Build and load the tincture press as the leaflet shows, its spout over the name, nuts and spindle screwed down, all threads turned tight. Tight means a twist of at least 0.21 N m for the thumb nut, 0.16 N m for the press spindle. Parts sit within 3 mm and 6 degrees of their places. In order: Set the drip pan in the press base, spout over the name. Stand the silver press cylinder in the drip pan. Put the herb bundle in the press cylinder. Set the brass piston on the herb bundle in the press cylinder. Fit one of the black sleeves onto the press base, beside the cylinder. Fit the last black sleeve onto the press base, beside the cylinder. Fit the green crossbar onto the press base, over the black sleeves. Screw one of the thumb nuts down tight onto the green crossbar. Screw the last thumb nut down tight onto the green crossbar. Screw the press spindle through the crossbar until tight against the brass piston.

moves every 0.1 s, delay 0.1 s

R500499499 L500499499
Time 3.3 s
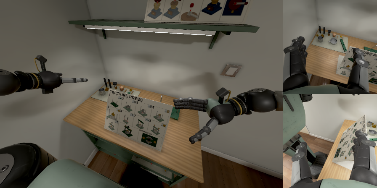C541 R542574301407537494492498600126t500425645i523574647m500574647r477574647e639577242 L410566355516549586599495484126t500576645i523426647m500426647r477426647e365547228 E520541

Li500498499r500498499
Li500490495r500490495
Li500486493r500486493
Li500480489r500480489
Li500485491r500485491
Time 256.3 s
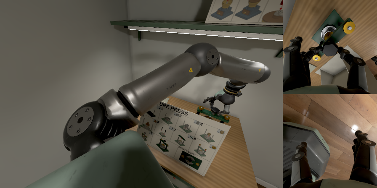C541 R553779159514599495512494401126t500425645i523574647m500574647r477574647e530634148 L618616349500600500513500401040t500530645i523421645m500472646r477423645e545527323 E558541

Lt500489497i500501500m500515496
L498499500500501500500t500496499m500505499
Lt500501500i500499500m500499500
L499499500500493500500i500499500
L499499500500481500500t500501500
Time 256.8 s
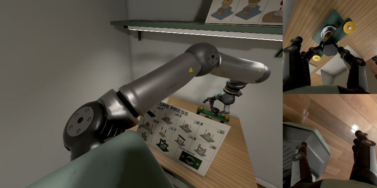C541 R554779159514599495512494401126t500425645i523574647m500574647r477574647e530634148 L618616349500600500513500401043t500531645i523421645m500471647r477423645e545527323 E558541

L499499500500465500500t500501500m500499500e505513499
L498500500500451500500t500503500m500497500
L498500500499445500500t500504500m500496500
L498499500499445500500t500503500m500497500
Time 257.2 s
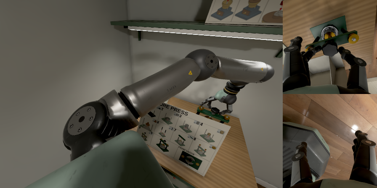C541 R554780159514599495512494401126t500425645i523574647m500574647r477574647e530634149 L618616349500600500559500419046t500533645i523421645m500469647r477423645e546531323 E558541

L498499500500445500500t500501500i500489494m500499500r500488494e504509497
L498500499500445500500i500483490r500486492e502504498
L498499500500446500500i500483489r500483489e501502499
L498499500500445500500i500487490r500487491e501500498
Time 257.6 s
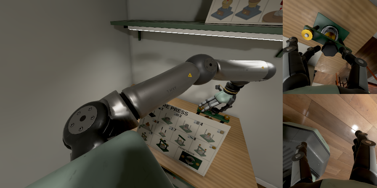C541 R554779159514599495512494401126t500425645i523574647m500574647r477574647e530634148 L618616349500600500600500500050t500535645i523409638m500467647r477412640e547535323 E558541

L498499500500445500500r500490493e502501497
L498500499499445500500i500495495r500493495e502503498
L498500499499444500500i500497497r500496497e501502499
L498499500500444500500e501501498
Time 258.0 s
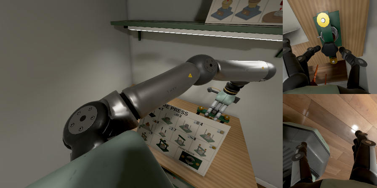C541 R554780159514599495512494401126t500425645i523574647m500574647r477574647e530634149 L618617349500600500567500574050t500535645i523399631m500467647r477399630e548535323 E558541

L498499500500445500500e501502499
L498499500500444500500e502503498
L498499500499445500500e501501499
L498499499499445500500i500499500e501502499
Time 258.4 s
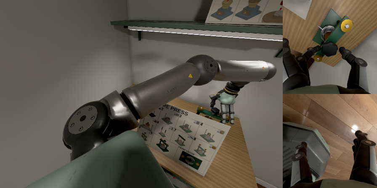C541 R554780159514599495512494401126t500425645i523574647m500574647r477574647e530634148 L619616349500600500488500599050t500535645i523398629m500467647r477398630e548535323 E558541

L498499500500445500500e501502499
L498500500500445500500e501502499
L498499500500445500500e500500500
L498499500499449500500e501502499
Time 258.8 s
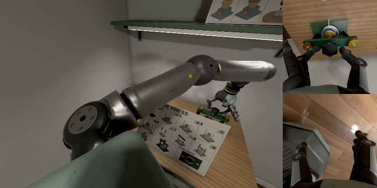C541 R554779159514599495512494401126t500425645i523574647m500574647r477574647e530634149 L619616349500600500418500558050t500535645i523397629m500467647r477398630e548535323 E558541

L498499500499467500500
L498500500500488500500
hold
hold
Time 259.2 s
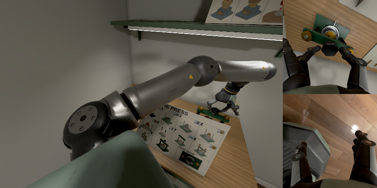C541 R554779159514599495512494401126t500425645i523574647m500574647r477574647e530634148 L619616349500600500402500521050t500535645i523397629m500467647r477398630e548536322 E558541

Lt500498500m500502500
L498499499500502499500t500494500m500505500
L498498499m500505500
L498498499500501500500t500494500m500505500
L498499499500501500500t500498499m500502499
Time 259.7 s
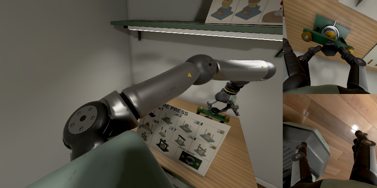C541 R554779159514599495512494401126t500425645i523574647m500574647r477574647e530634148 L618616349501600500403501523045t500532645i523397629m500470647r477398630e547535323 E558541

Lt500488496i500502502m500519494r500501501
L498499500500501500500t500476492i500505504m500535486r500504503
L498499500500508500500t500469487i500507506m500544478r500507506
L498499499500519500500i500506505r500506505
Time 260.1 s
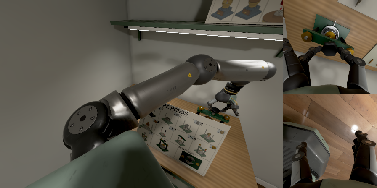C541 R554779158514599495512494401126t500425645i523574647m500574647r477574647e530634148 L618616349500600500403500524040t500530645i523398630m500472646r477398630e547535323 E558541

L498499500500535500500t500469487i500506505m500543478r500506505
L498499500501549500500i500506505r500507505
L498498499501556499500i500506504e497491501
L498498499500556500500e499498500
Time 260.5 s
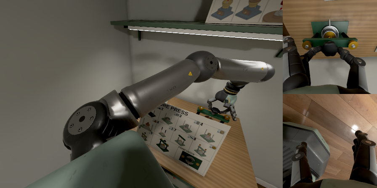C541 R554779158514599495512494401126t500425645i523574647m500574647r477574647e530634148 L618616349500600500420500560038t500529644i523406636m500472646r477406636e546532323 E558541

L498499499500556500500i500504502m500544478r500504502e502502498
L498499499501557500500i500505503r500504502e502502498
L498498499501556500500i500505503r500505503e502503498
L498498499501556500500i500505503r500505503e501501498
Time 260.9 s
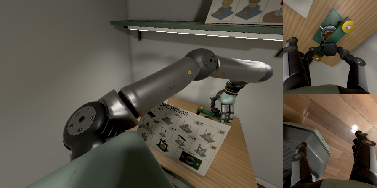C541 R553779158514599495512494401126t500425645i523574647m500574647r477574647e530634148 L618617349500600500493500600038t500529644i523412640m500473646r477412640e546531324 E558541

L498499499501557500500e501500498
L498498500501557499500e501501499
L498498500501557499500e501502500
L498499500501557500500e501502499
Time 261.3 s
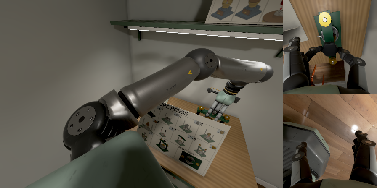C541 R553779158514599495512494401126t500425645i523574647m500574647r477574647e530634148 L618617349500600500578500562038t500529644i523417643m500473646r477417643e546531324 E558541

L498499500501557500500e501500498
L498498500501556499500e500500500
L498498500500557499500e500500500
L498499500500554499500e501502500
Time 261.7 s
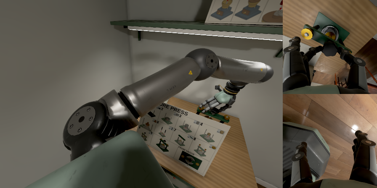C541 R553779159514599495512494401126t500425645i523574647m500574647r477574647e530634148 L618617349500600500598500481038t500529644i523417643m500473646r477418644e546531323 E558541

L498498500501540499500e501504501
L498498500500526499500
L498498500500520499500
L498498500500518499500e500502501
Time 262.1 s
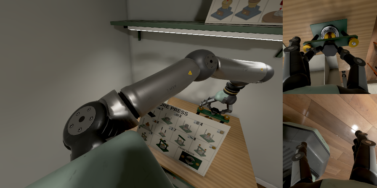C541 R553780158514599495512494401126t500425645i523574647m500574647r477574647e530634149 L618617349500600500569500427038t500529644i523417643m500473646r477418644e546532323 E558541

L498498500500518500500
L498498500499518500500
L498498500500519499500
L498498500500517499500
